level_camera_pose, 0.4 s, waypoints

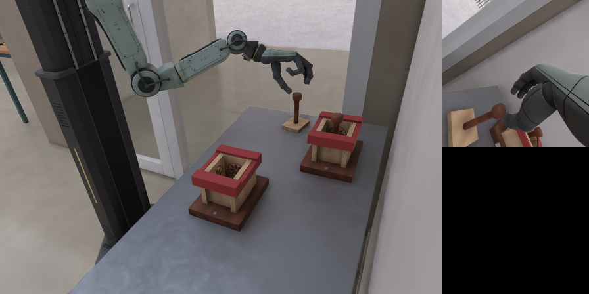R 234 462 1088, 40 84 -36, 91 -39 12, 50, tips 20 21 149, 31 91 150, 8 91 150, -13 48 80. Base. Camera 635, -5 54 84, 100 9 0
R559616522540584464591461512050t500500500i500500500m500500500r500500500 B500500500

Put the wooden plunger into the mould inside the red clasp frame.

R558625522541584464591461514050
